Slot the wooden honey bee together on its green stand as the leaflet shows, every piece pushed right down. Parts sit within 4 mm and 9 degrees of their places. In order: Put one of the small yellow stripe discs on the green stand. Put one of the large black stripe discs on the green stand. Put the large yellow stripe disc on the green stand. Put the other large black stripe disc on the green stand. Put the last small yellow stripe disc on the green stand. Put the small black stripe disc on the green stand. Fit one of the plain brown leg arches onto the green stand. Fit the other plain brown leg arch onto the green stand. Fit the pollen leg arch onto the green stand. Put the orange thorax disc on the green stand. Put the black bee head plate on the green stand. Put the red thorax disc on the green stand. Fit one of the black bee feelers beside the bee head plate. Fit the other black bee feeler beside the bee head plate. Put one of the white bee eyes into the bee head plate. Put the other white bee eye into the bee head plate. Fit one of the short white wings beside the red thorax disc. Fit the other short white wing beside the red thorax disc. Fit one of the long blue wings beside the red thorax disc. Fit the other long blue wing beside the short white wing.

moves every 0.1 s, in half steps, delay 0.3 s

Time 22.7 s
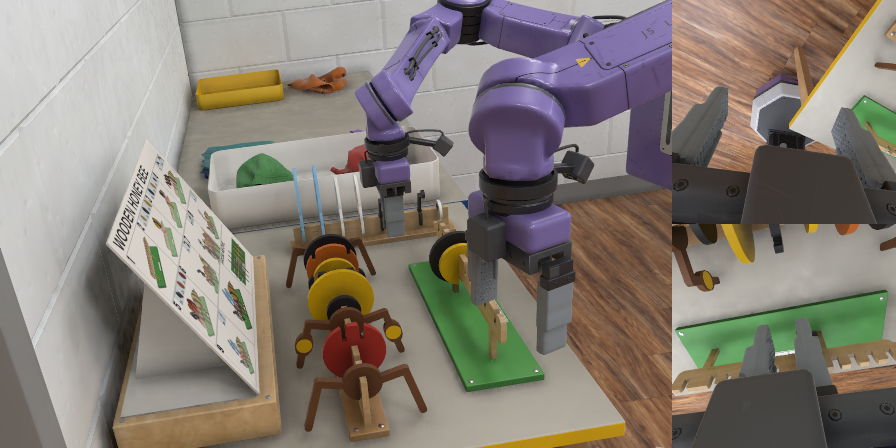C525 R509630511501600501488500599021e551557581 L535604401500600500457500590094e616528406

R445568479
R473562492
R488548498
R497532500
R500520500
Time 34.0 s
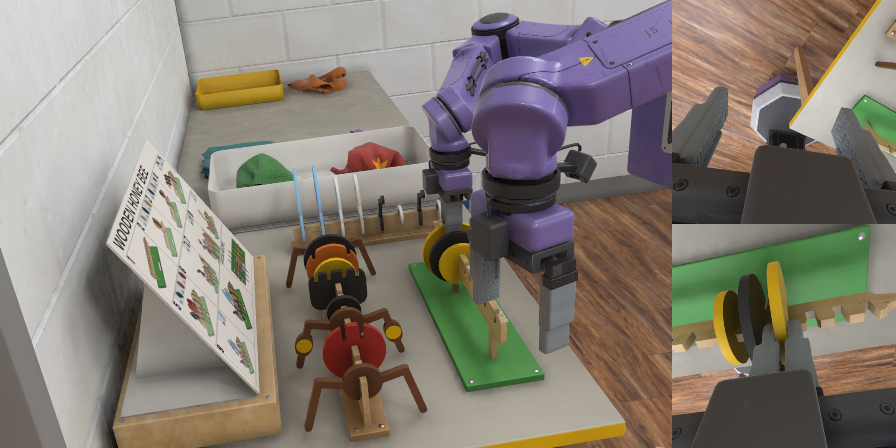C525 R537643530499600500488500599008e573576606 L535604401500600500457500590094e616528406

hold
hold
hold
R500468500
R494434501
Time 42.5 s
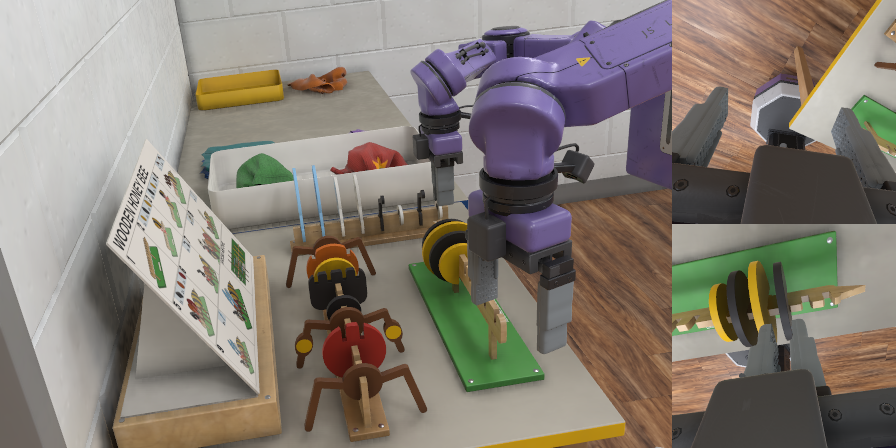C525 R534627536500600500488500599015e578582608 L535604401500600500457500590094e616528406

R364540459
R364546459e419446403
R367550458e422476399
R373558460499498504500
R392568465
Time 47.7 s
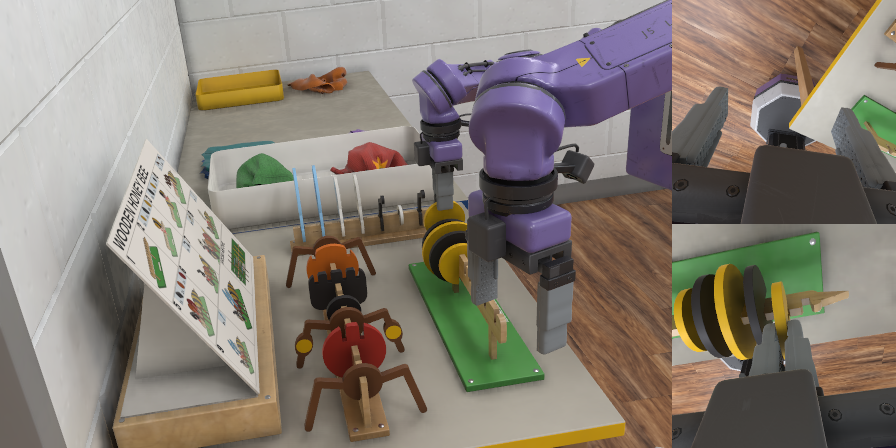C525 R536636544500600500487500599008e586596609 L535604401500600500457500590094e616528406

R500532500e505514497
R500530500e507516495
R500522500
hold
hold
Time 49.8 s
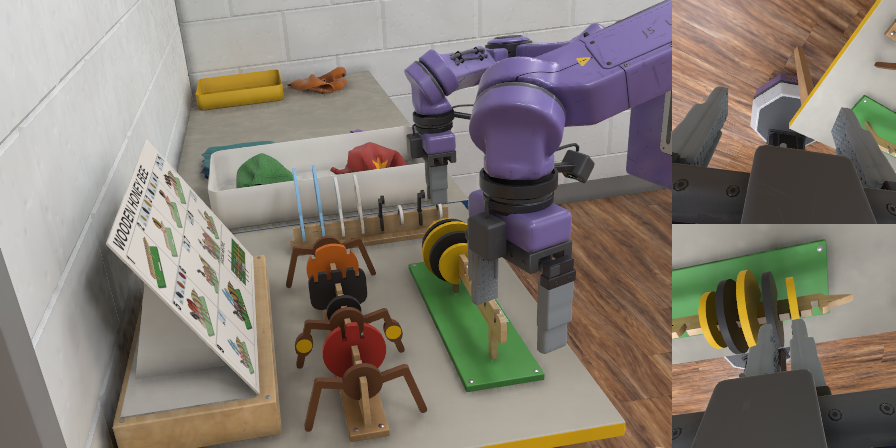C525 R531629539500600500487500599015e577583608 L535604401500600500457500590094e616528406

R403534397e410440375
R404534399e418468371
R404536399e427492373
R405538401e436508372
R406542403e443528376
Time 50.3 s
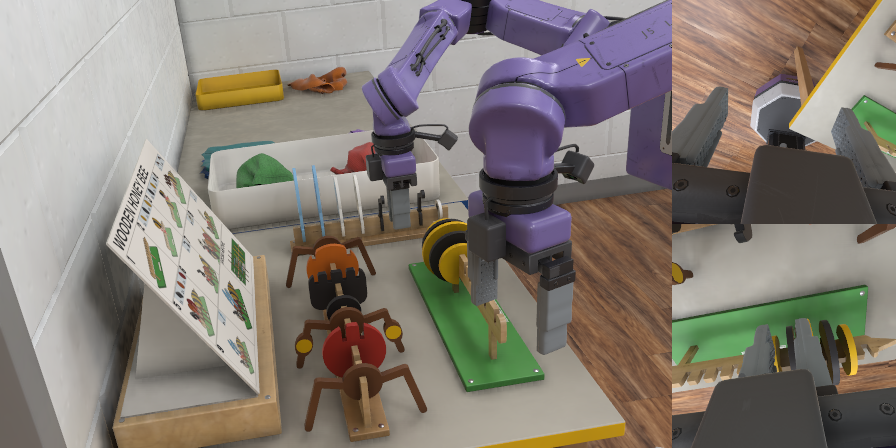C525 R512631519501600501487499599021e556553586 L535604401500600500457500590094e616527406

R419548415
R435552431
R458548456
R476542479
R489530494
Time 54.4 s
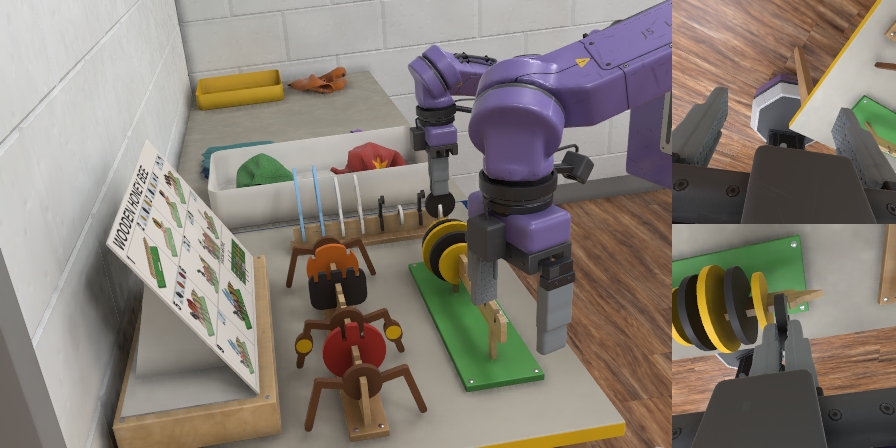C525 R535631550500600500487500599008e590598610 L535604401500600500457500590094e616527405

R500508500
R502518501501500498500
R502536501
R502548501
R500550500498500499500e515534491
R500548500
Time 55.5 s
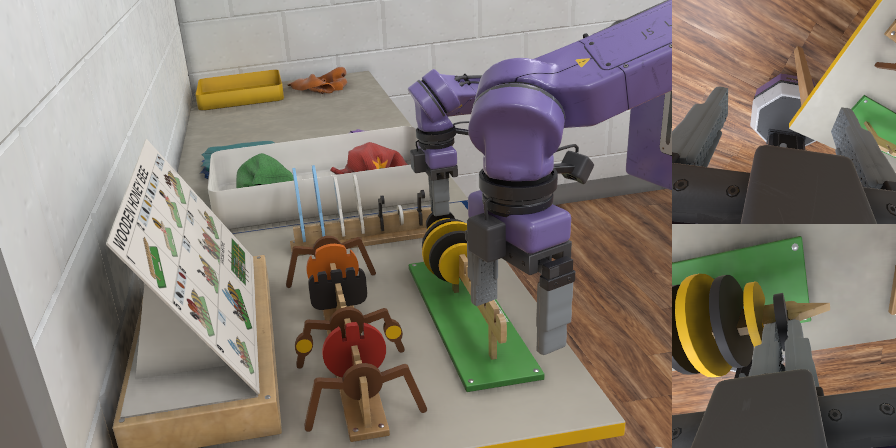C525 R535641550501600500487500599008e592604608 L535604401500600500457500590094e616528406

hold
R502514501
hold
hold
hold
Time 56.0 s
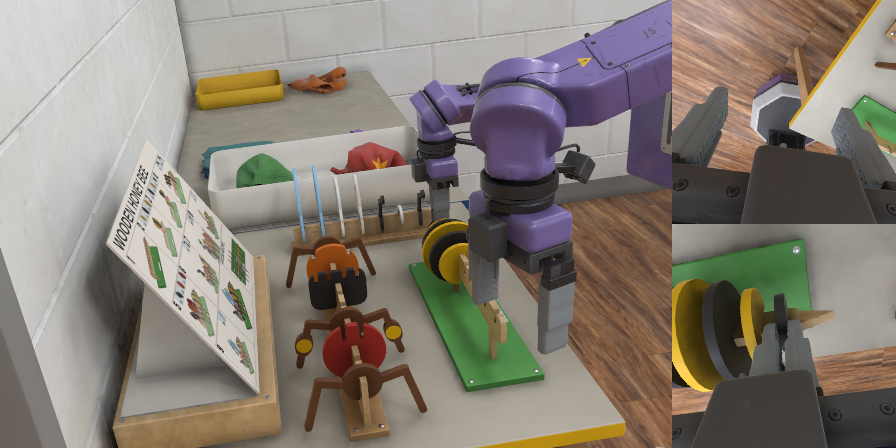C525 R535645550501600500487500599008e594606608 L535604401500600500457500590094e616528406

R500506500
R500502500501500498510e500504500
R500500500501500498507
hold
R500500500500500500500
hold
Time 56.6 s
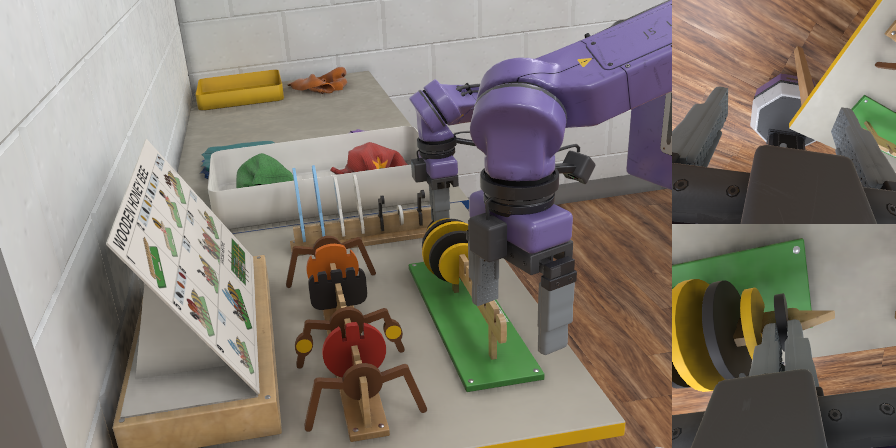C525 R535645550501600500487500599008e594606608 L535604401500600500457500590094e616528406

hold
hold
hold
R500466500
R492436501
R457426499
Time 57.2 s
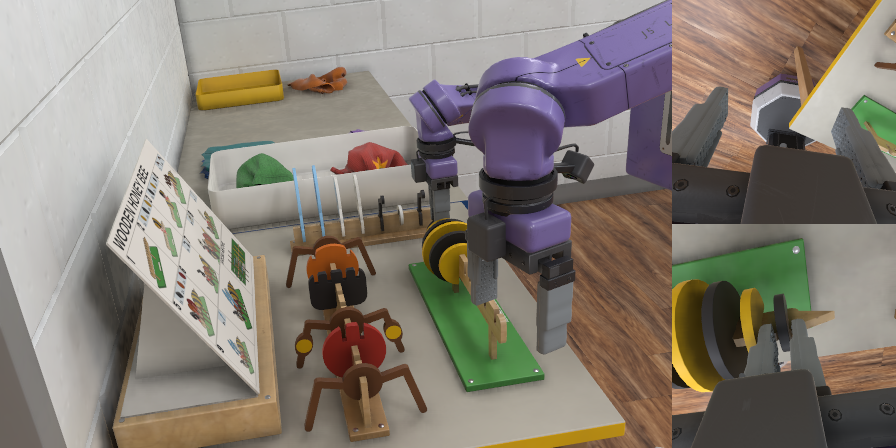C525 R535645550501600500487500599015e594606607 L535604401500600500457500590094e616528406

R418442497e421406503
R386472496e407370498
R370500496500500500506e402348481
R363520496e401340460
R359526498e401348434
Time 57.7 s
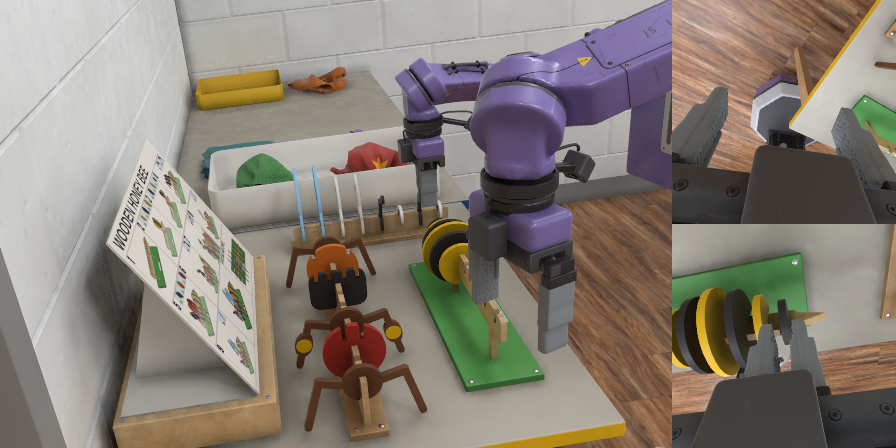C525 R527634550501600500487500599015e586596609 L535604401500600500457500590094e616528406

R358528499499500504500
R359532498
R373536496
R394542495501500506500
R428542497
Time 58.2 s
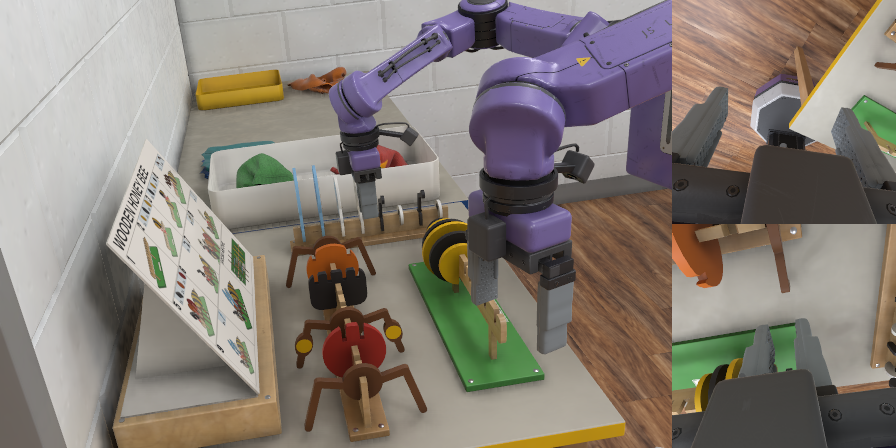C525 R499638549502600500487500599021e565564599 L535604401500600500457500590094e616527406

R460536499499500504500
R483528502
R494520501
hold
R500506500
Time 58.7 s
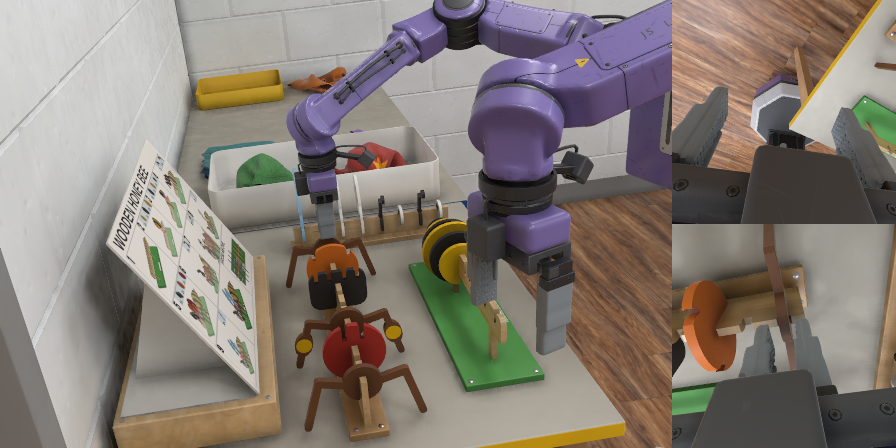C525 R482646547501600500487500599021e551559582 L535604401500600500457500590094e616527406

hold
hold
hold
R500500500500500500479
hold
hold
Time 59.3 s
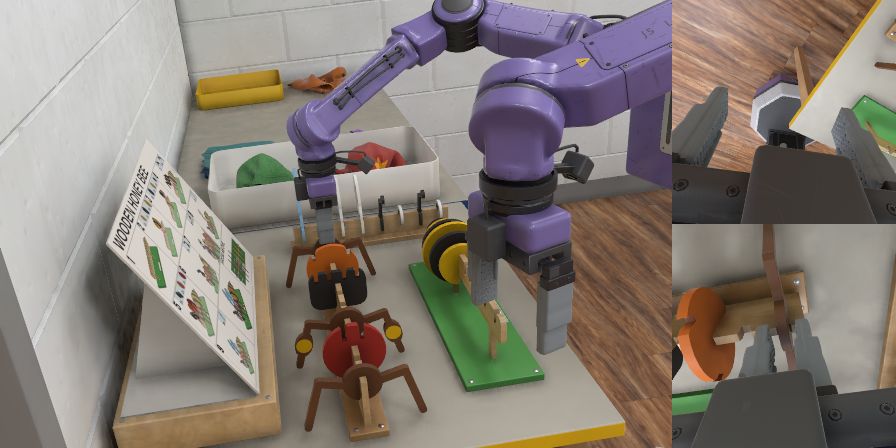C525 R481648548500600500487500599021e551560582 L535604401500600500457500590094e616527406

hold
R500494500
R500466500
R500432500e516484515
R501396498e521474519
R506378492e523470519
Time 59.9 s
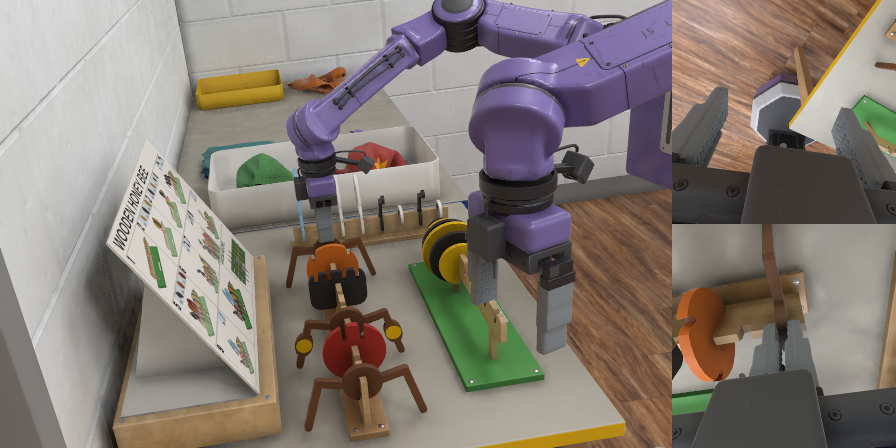C525 R481647548500600500487500599008e551560582 L535604401500600500457500590094e616527406

R526380474
R547396450
R568424427
R584452411
R594472401e513472500
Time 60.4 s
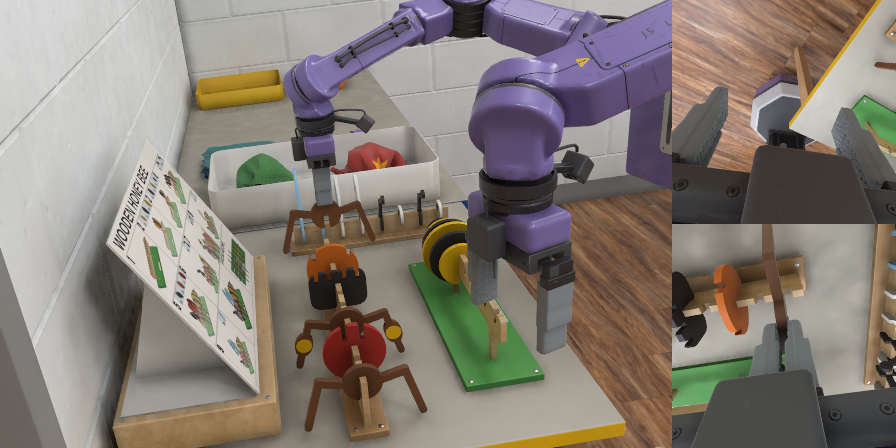C525 R484624544499600500487500599008e556553586 L535604401500600500457500590094e616528406

R596484398e508474493
R598488396e502472484
R598490396e500466474
R598490396e496462466
R598490396e495458458
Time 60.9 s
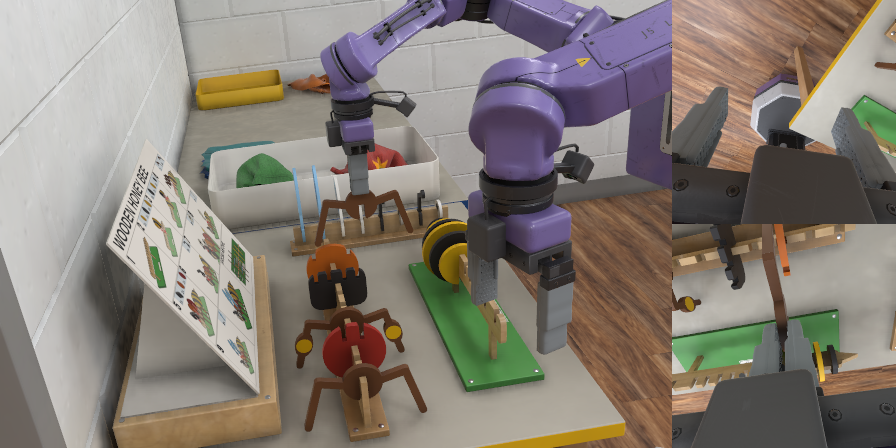C525 R501617527499600500487500599008e558548586 L535604401500600500457500590094e616528406

R599490395e493456451
R598490396e492456443
R599492395e492454433
R598498396e493456425
R595516399e488464419
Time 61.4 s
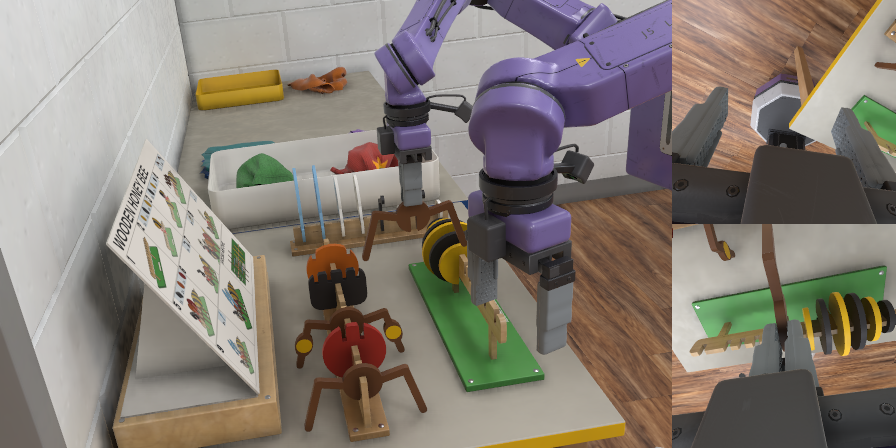C525 R521615506499600500487499599008e558540579 L535604401500600500457500590094e616528406

R586538408e483478415
R565564431e476496427
R540578460e474512446
R519572482
R507556495
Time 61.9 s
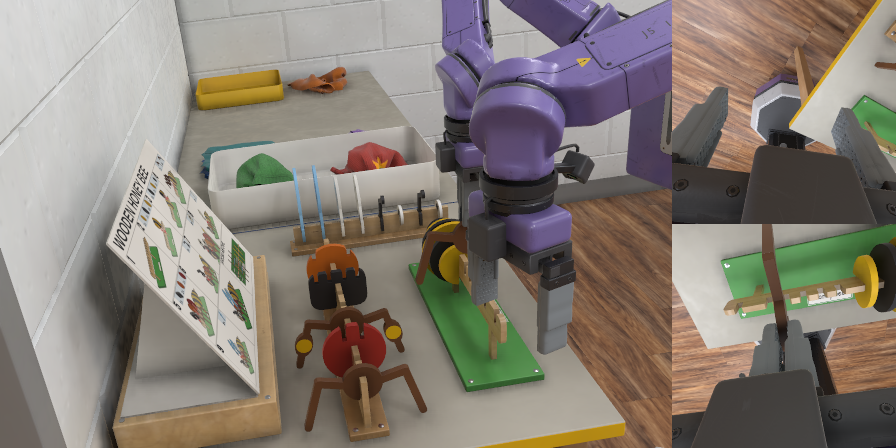C525 R540618486499600501487499599008e556532563 L535604401500600500457500590094e616528406

R503536500
R501522498
hold
hold
R500502500
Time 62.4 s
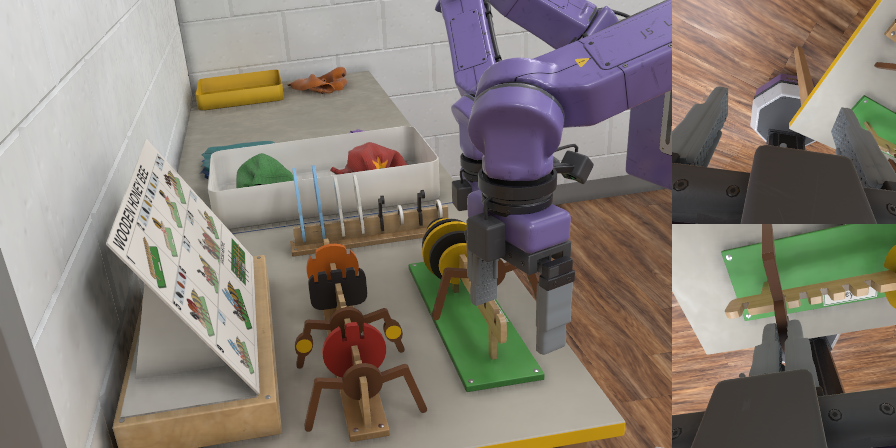C525 R543630482500600500487500599008e552534555 L535604401500600500457500590094e616528406

hold
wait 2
R500508500
R502518501
R502536501
R500548500502500501500e484520482
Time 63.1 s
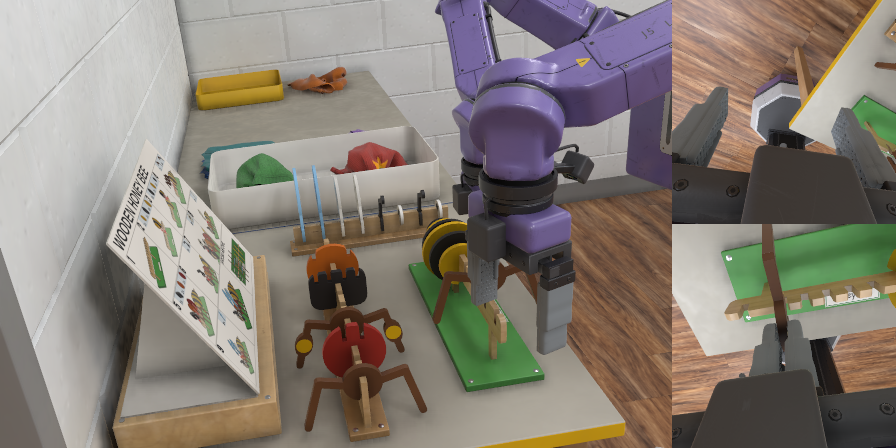C525 R544631482500600500487500599008e552534554 L535604401500600500457500590094e616528406

R500550500
R502548501
R500546503
R500544503
R500542503501500498500
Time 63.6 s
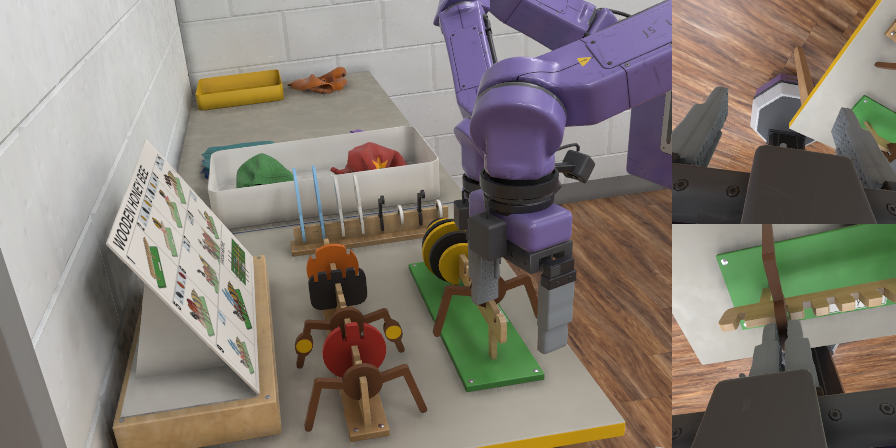C525 R544638482499600500487500599008e550537552 L535604401500600500457500590094e616527406

R502538501
R502528501
hold
R500514503
hold
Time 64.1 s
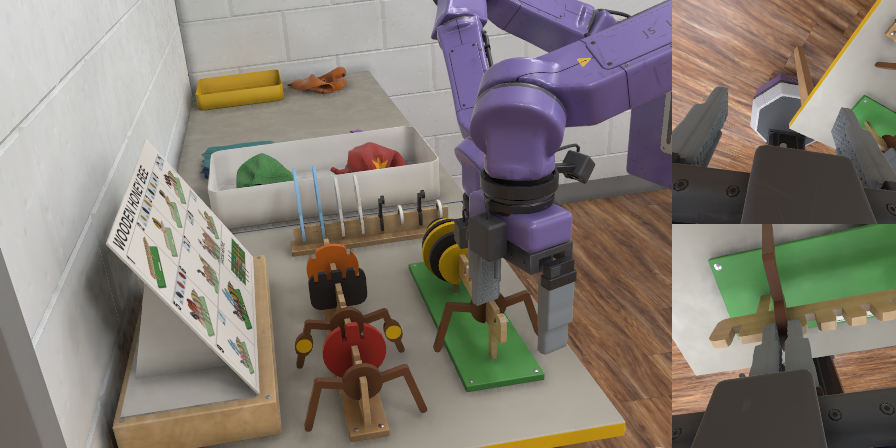C525 R544645482499600501487499599008e548539549 L535604401500600500457500590094e616528406

hold
R500508503
R500502503501500498510
R500500503501500498507
hold
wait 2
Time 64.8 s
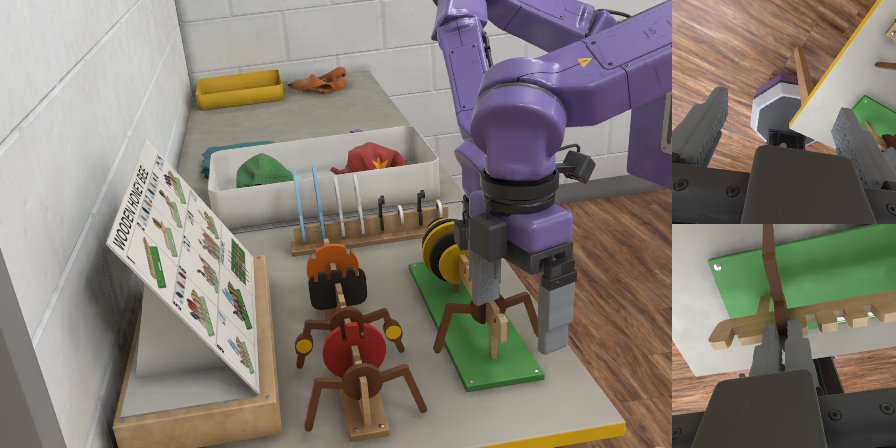C525 R544645482499600501487499599014e548540548 L535604401500600500457500590094e616528406

hold
hold
R489472491e503496510
R472448480e505492509
R441446458e499500489
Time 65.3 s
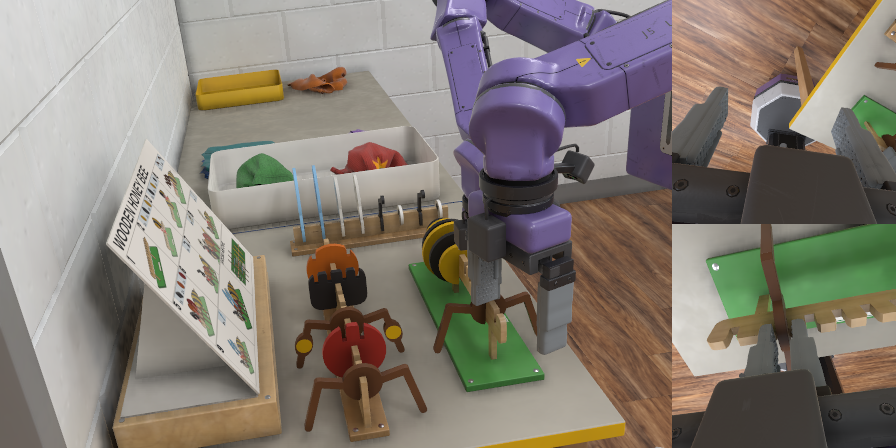C525 R544645482500600501487499599015e548539548 L535604401500600500457500590094e616528406

R412466438e488518460
R392490424e479536437
R383504420498500499506e476550424
R379508417e478558419
R381510418e483566412
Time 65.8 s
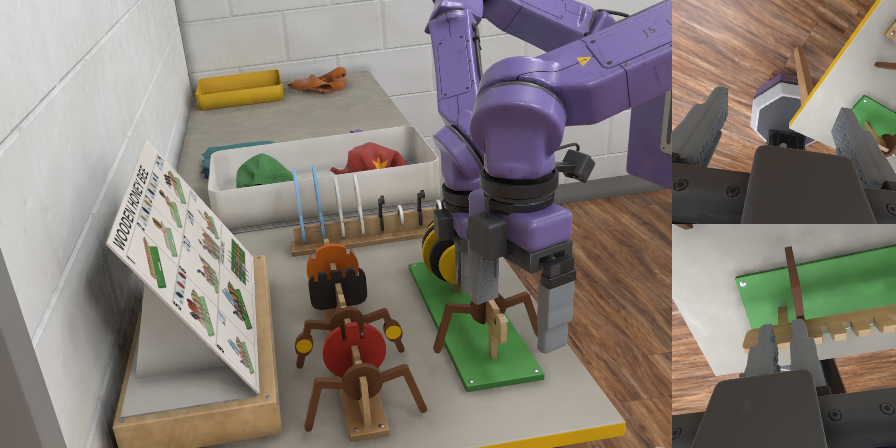C525 R533637475500600501487499599015e548540547 L535604401500600500457500590094e616528406

R382512417e489576402
R384516418e498590393
R393526425
R409534435498500503500
R440538457
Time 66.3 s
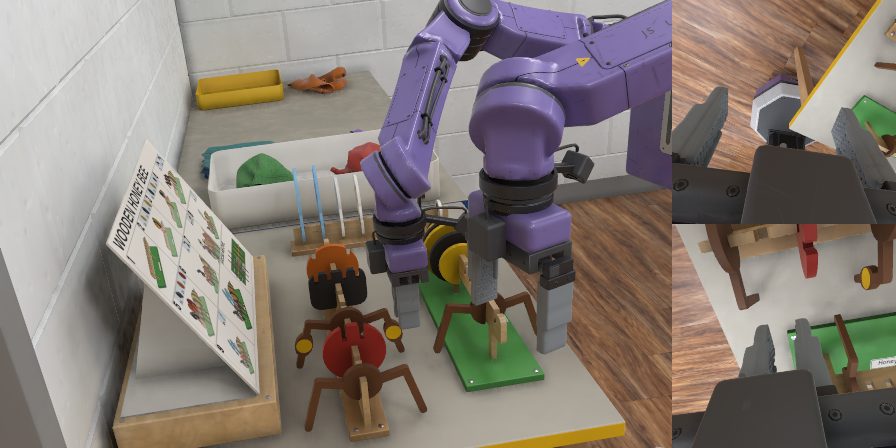C525 R509639457501600501488499599021e543552529 L535604401500600500457500590094e616527406

R467538477
R486530492
R494522498
hold
hold
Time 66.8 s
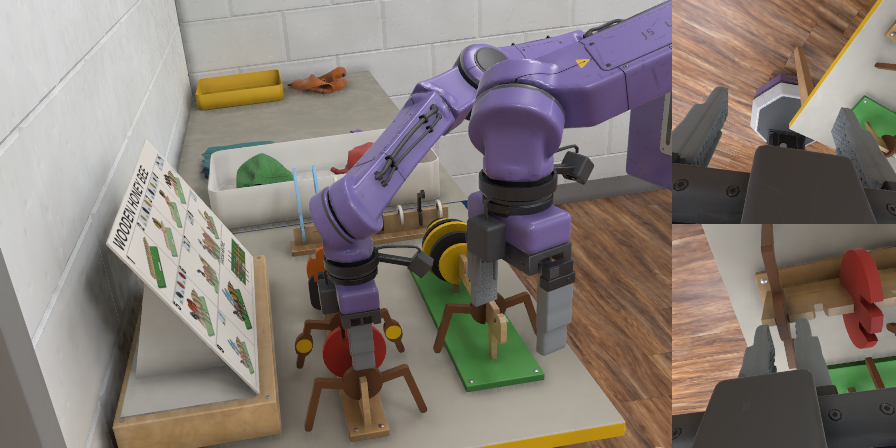C525 R494646447501600500488500599021e547571510 L535604401500600500457500590094e616528406

hold
hold
R500500500
hold
R500500500500500500479
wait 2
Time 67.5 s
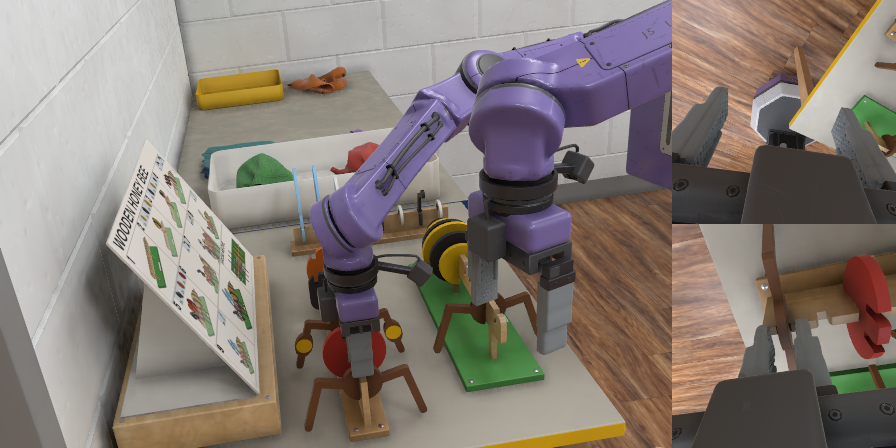C525 R494648447500600500488500599021e547573509 L535604401500600500457500590094e616528406

hold
R500482500
R500450500
R500412500
R500382500
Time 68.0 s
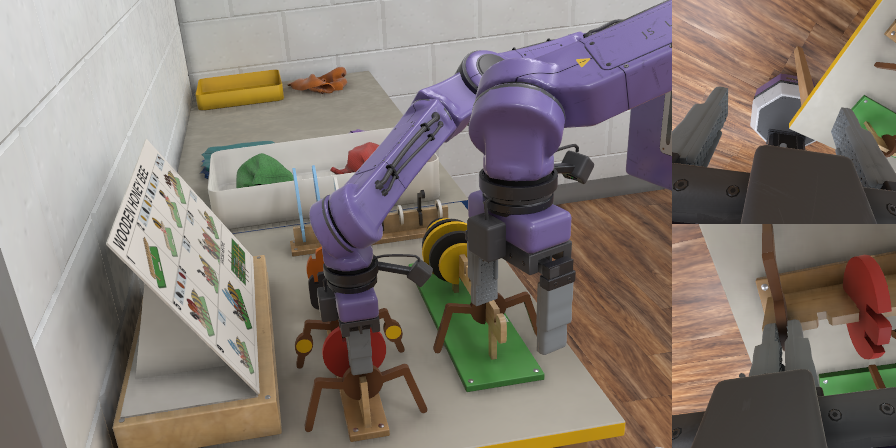C525 R494648447500600500488500599008e547573509 L535604401500600500457500590094e616528406

R511372509e499424530
R527374527e494412559
R551398551
R574430574
R593462589e501412631
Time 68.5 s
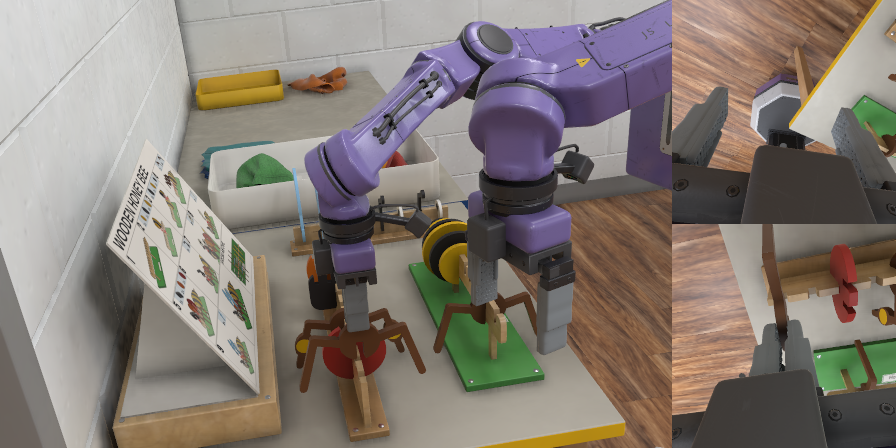C525 R495628447500600500488500599008e547563511 L535604401500600500457500590094e616528406

R602482599e508430634
R605494599e516444628
R607498600e524456621
R605500599e528466616
R607500600e533474616
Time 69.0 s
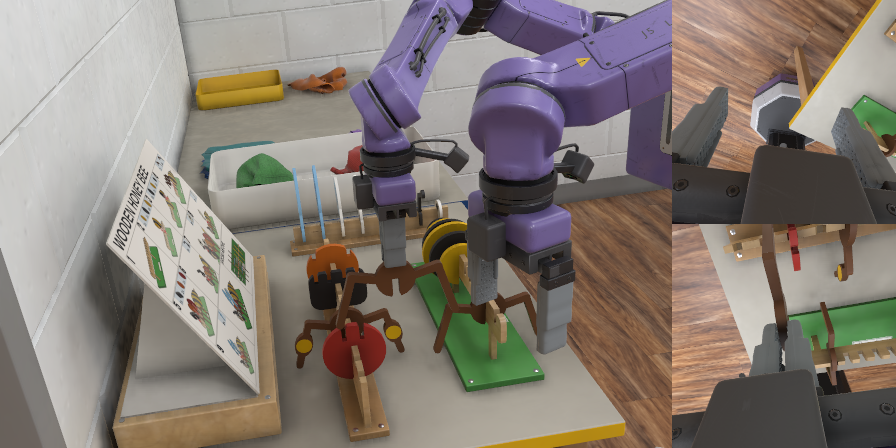C525 R510616463499600499488501599008e546543535 L535604401500600500457500590094e616528406

R604508601e535486610
R601520598e536498605
R588540585e527512585
R566562562e511522557
R541570538
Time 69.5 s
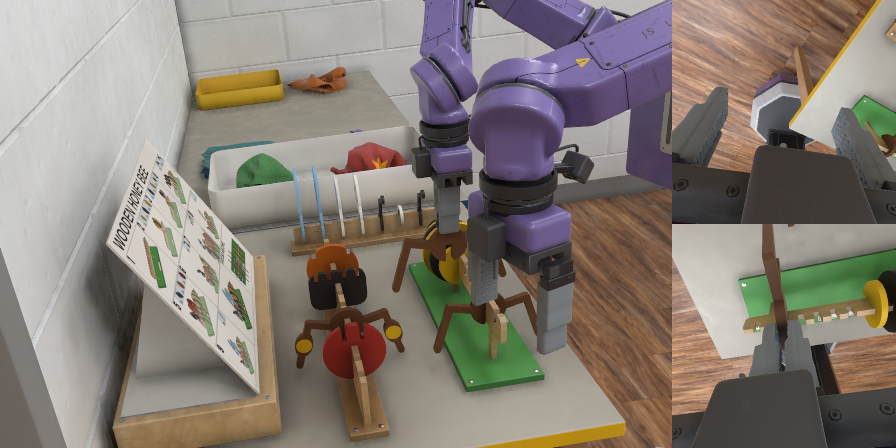C525 R531616484499600499488501599008e552536560 L535604401500600500457500590094e616528405

R522562517
R508544506
R503528502
R502514501
hold
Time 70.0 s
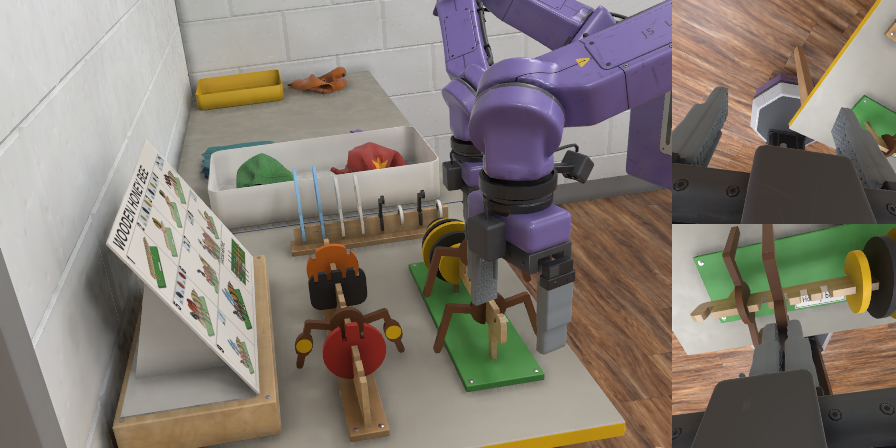C525 R542628495500600500488500599008e554539571 L535604401500600500457500590094e616528406

R500502500
hold
hold
hold
R501508498
R501516498
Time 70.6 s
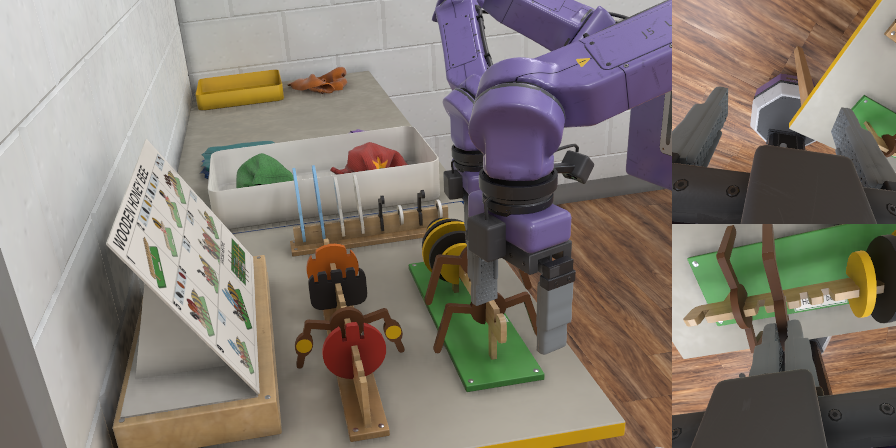C525 R542631495500600500487500599008e553540570 L535604401500600500457500590094e616528406

R501528498
R500536500
R500540500e485518490
R502542501e485520490
R502542501e485520490
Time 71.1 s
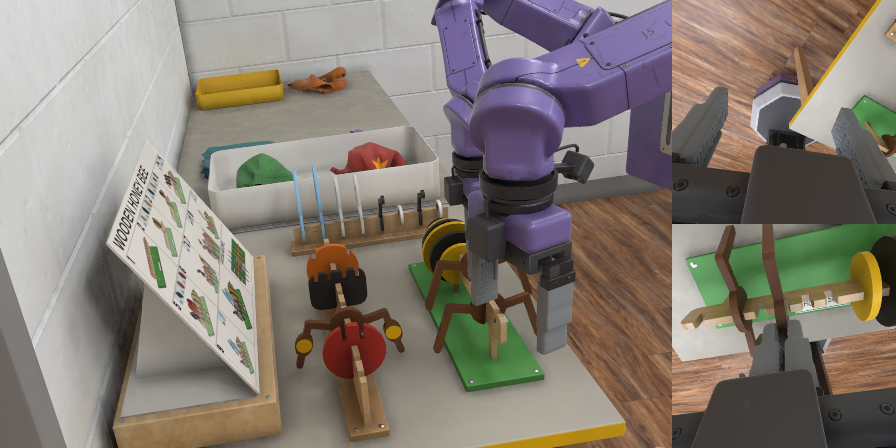C525 R542634495500600500487500599008e552541569 L535604401500600500457500590094e616528406

R502540501e487516487
R502538501501500498500e487516487
R502536501
R502534501
R502530501
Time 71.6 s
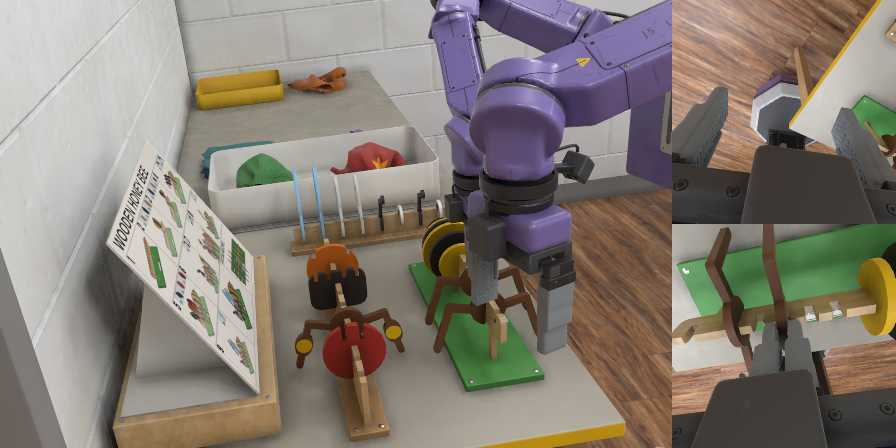C525 R542641495499600500487500599008e550544568 L535604401500600500457500590094e616527406

R502522501
hold
hold
hold
R502508501
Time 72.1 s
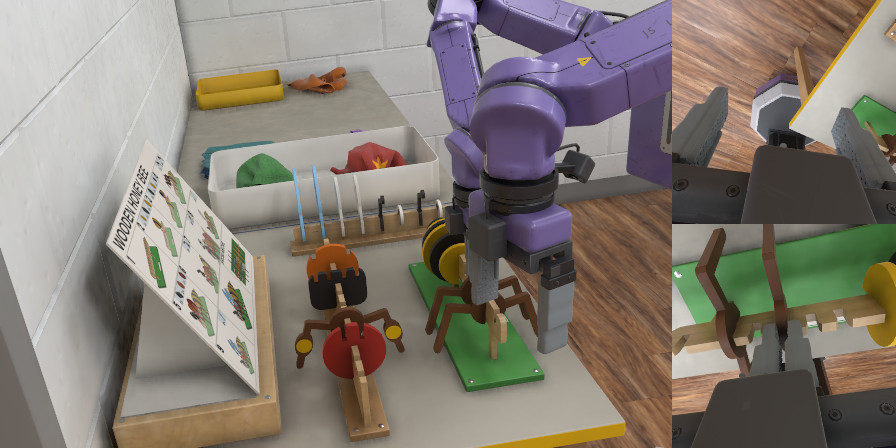C525 R542645495499600500487500599008e548546566 L535604401500600500457500590094e616528406

R502502501501500498510
R502500501501500498507
hold
hold
hold
hold
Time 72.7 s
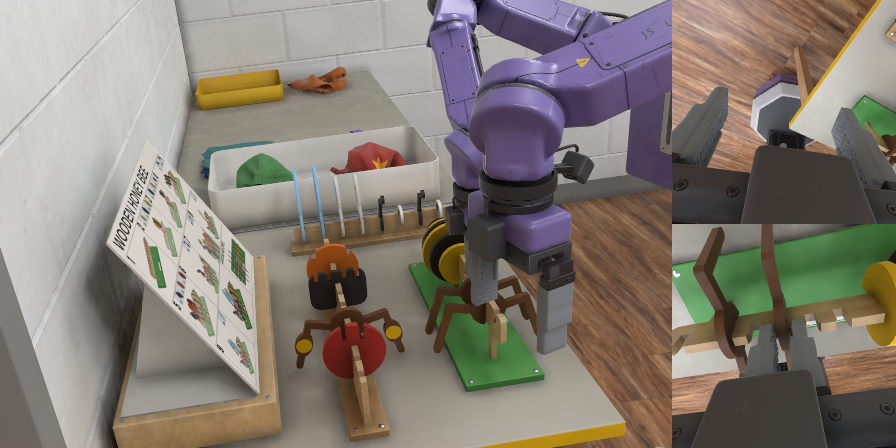C525 R542645495500600500487500599015e548546566 L535604401500600500457500590094e616528406

hold
R485478496
R468458492
R434458486e502498501
R405474481e490512487
R383494476e478524470
R372504475500500500506e474528459
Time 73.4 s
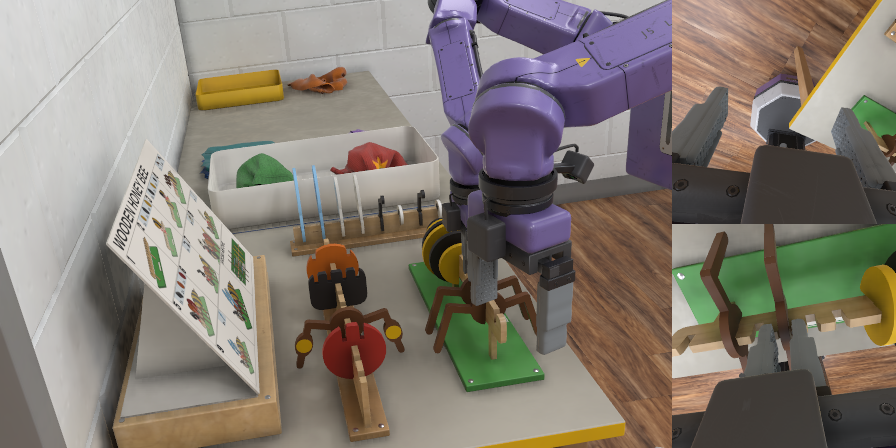C525 R540642494500600500487500599015e549544566 L535604401500600500457500590094e616528406

R370508474e473532450
R372510475499500502500e472536445
R372512475e473540440
R376516476e474546433
R391522477e479548437
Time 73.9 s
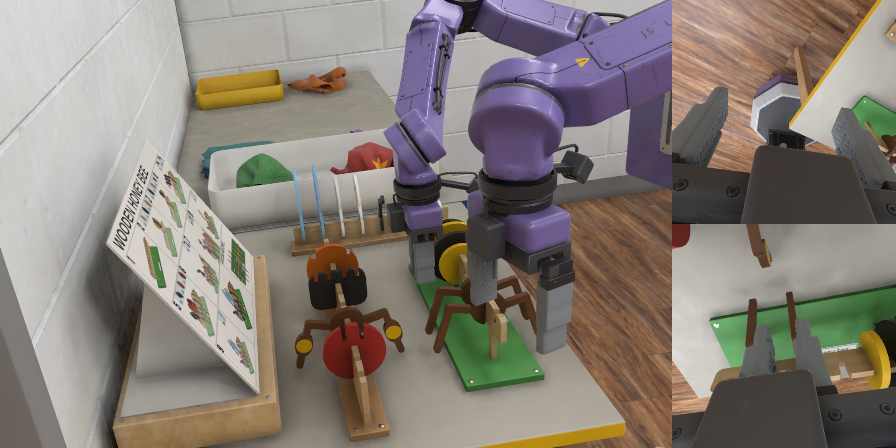C525 R517640490501600501487499599021e545549560 L535604401500600500457500590094e616528406

R412528482
R443530488
R468528495
R487522497
R496516499
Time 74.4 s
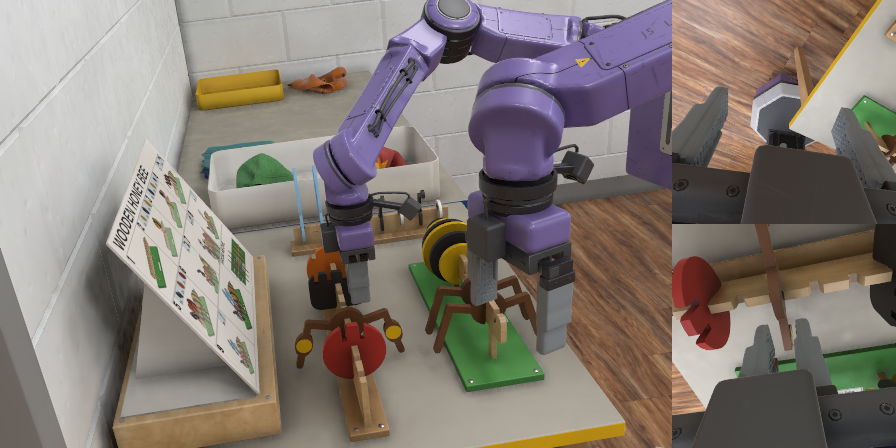C525 R493643484501600500487500599021e540558547 L535604401500600500457500590094e616527406

hold
R500506500
R500502500
hold
hold
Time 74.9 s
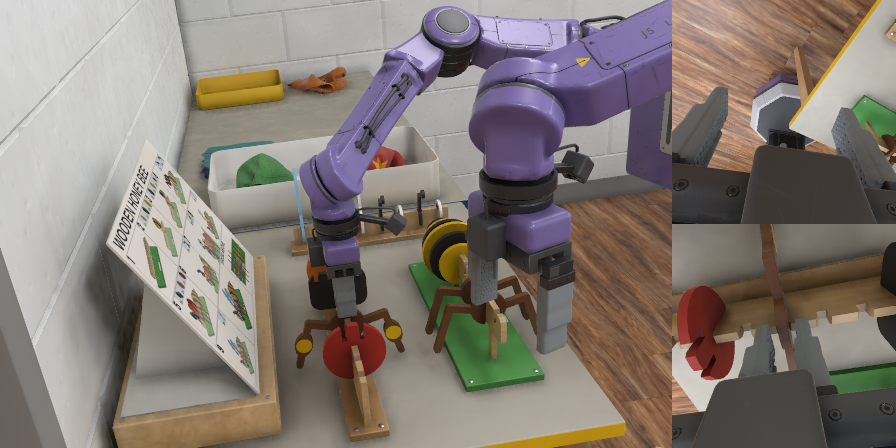C525 R489648483500600500487500599021e539561543 L535604401500600500457500590094e616527406

R500500500500500500479
hold
hold
hold
R500494500
R500468500
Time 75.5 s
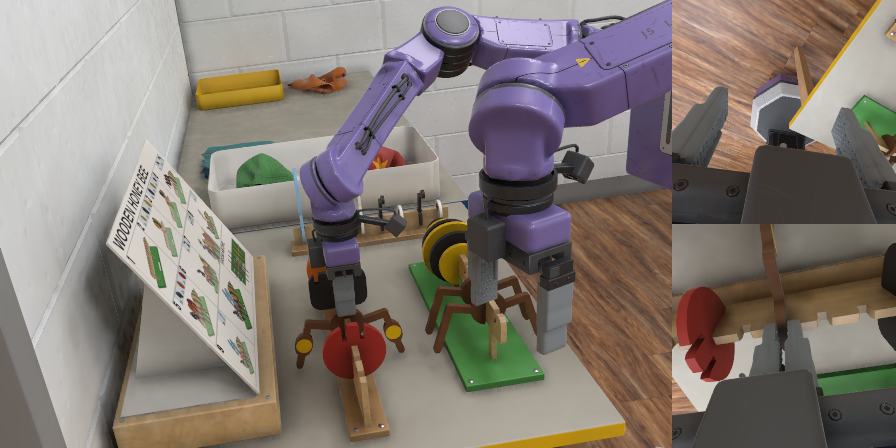C525 R489648483500600500487500599008e539562543 L535604401500600500457500590094e616527406

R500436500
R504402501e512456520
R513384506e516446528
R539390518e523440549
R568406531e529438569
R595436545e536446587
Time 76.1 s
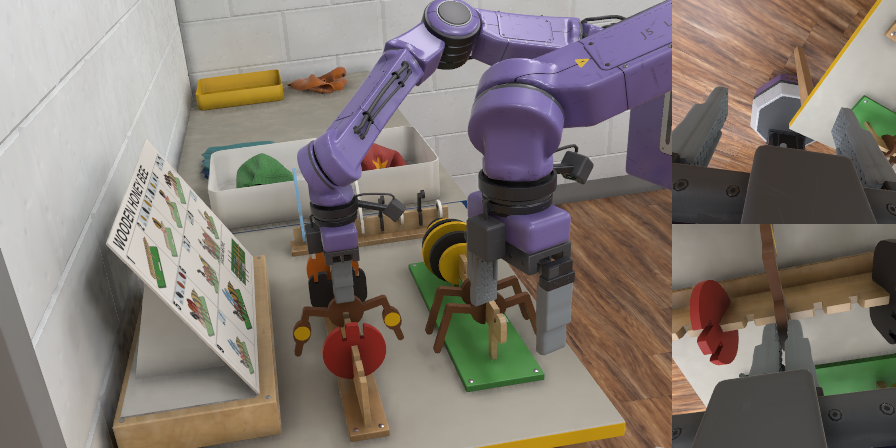C525 R489640483500600500487500599008e540557544 L535604401500600500457500590094e616528406

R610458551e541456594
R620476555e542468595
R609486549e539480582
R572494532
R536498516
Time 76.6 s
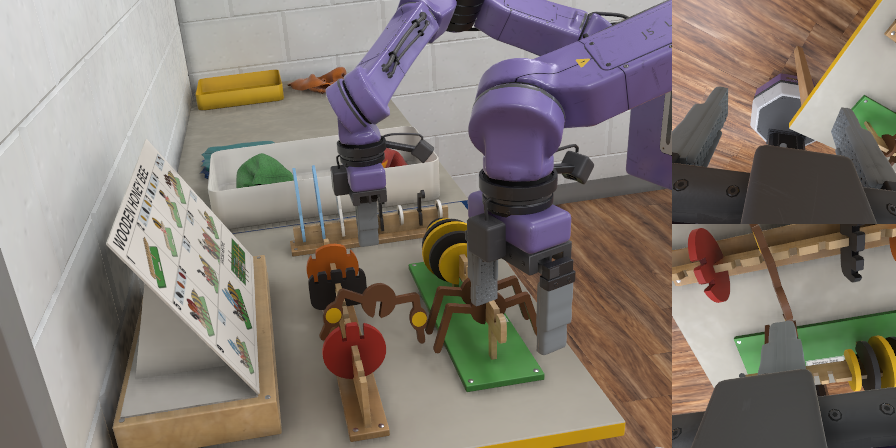C525 R505621491499600500487500599000e548544563 L535604401500600500457500590094e616528406

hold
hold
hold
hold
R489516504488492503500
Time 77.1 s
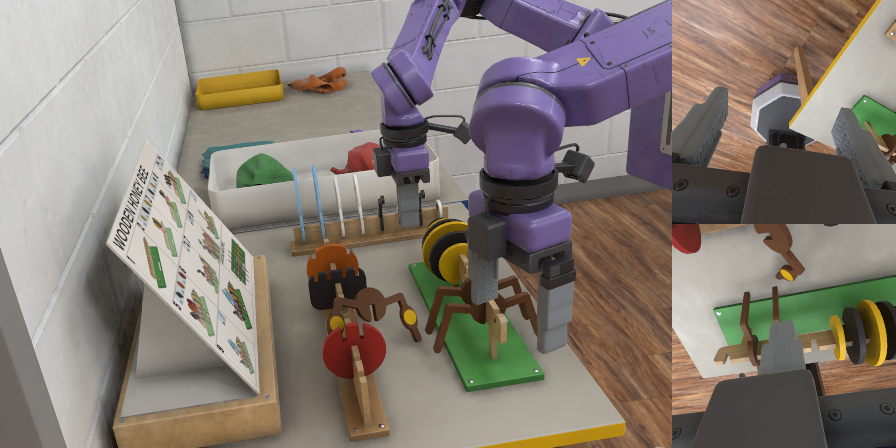C525 R517620496499600500487500599000e551543570 L535604401500600500457500590094e616528406

R475532506476482504500
R464546510465476505500
R460550512461472505520
R459550513459472506500
R460548512459472506500
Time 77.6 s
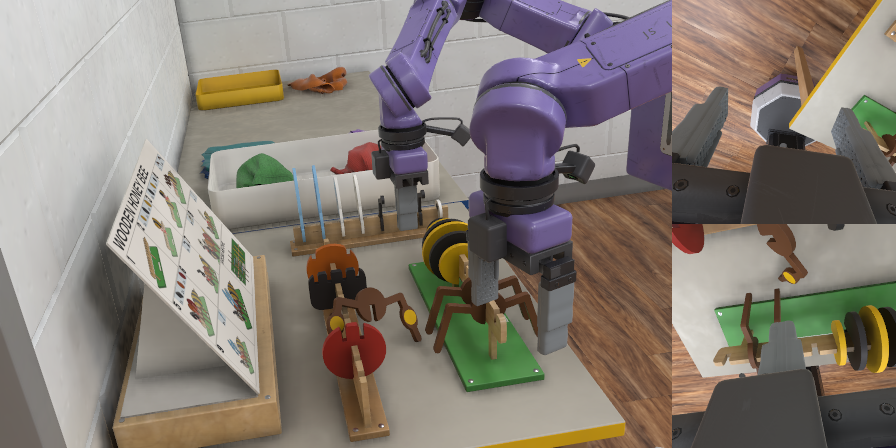C525 R515622497499600495483505598000e551546573 L535604400500600500457500590094e616528406

R463548511461472507500
R463548511461472507500
R462548513459472506500
R462546513459472506500
R467540512465476505500
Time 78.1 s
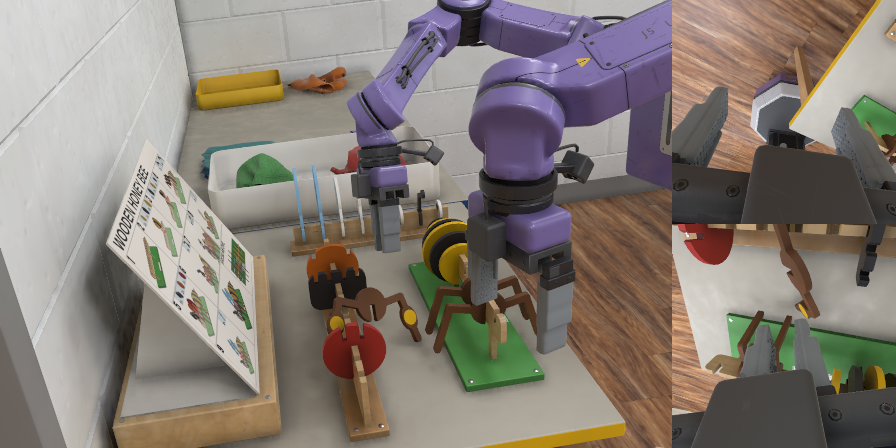C525 R507632499500594467464531588020e553560584 L535604401500600500457500590094e616528406

R474532510472480506500
R483524505481486505500
R490520500488492503500
R496520492493496502500
R498522486
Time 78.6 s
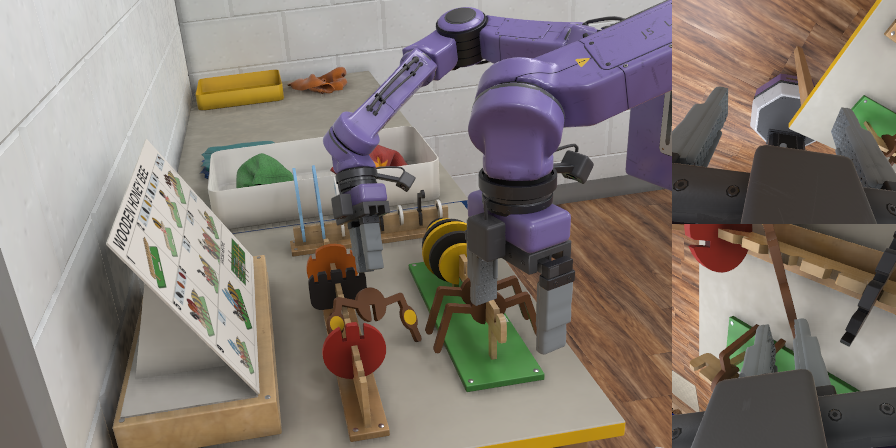C525 R500641501506582444448551569020e553570588 L535604401500600500457500590094e616528406

R501522483
R502520484
R503516487
R502510491
hold
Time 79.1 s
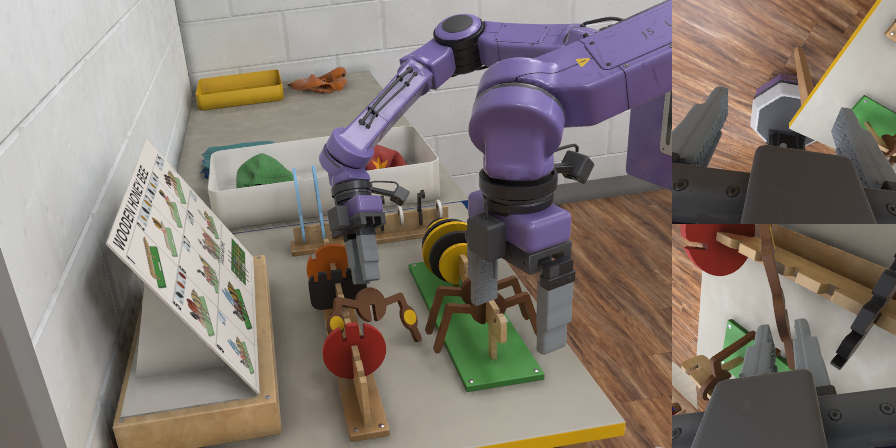C525 R498646500507579439444554563020e552572586 L535604401500600500457500590094e616528406

hold
hold
R500500497
R500500497500500500480
hold
hold
